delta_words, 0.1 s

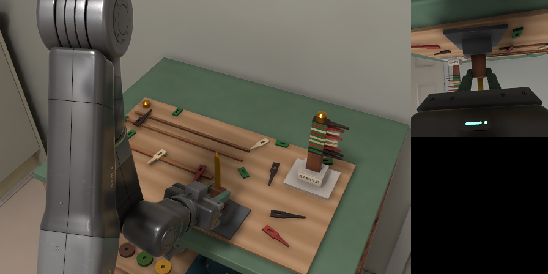R -9 742 664, 49 44 75, -84 0 54, 32. Base. Camera 1655, -3 66 75, 100 4 0

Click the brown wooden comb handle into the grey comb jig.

R down 1 tipnear 1 tipleft 1 open 17 B500500500
